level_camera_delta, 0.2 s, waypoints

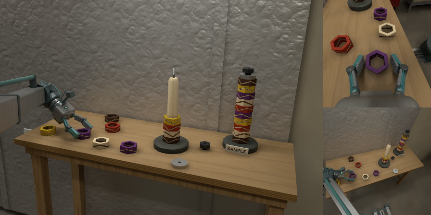R -291 482 1148, 74 57 -35, -43 0 -90, 70. Camera 506, 1 31 95, 100 -3 0

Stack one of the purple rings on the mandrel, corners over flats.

R501503500500501500476
